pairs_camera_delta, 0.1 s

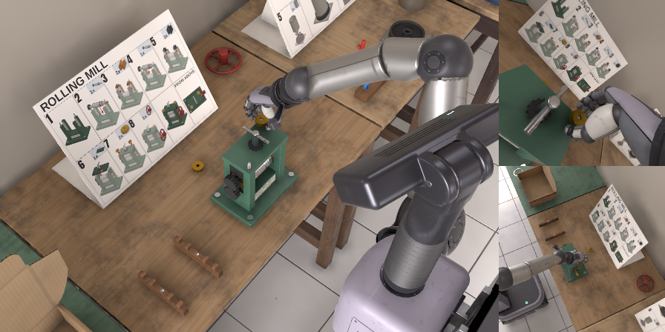R 26 -103 1375, 0 59 80, -74 -54 40, 34, tips 13 16 104, 17 63 106, 4 62 105, -10 63 102. Base. Camera 1241, 0 -59 -81

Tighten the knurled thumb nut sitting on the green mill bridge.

position x=+1 y=+0 z=+1 rotation rx=+0.3 ry=-14.8 rz=-20.1 grip=-1 thumb thumb_x=+0 thumb_y=+0 thumb_z=+0 index index_x=+0 index_y=+0 index_z=+0 middle middle_x=+0 middle_y=+0 middle_z=+0 ring ring_x=+0 ring_y=+0 ring_z=+0 | base forward=+0 left=+0 turn_left=+0.0
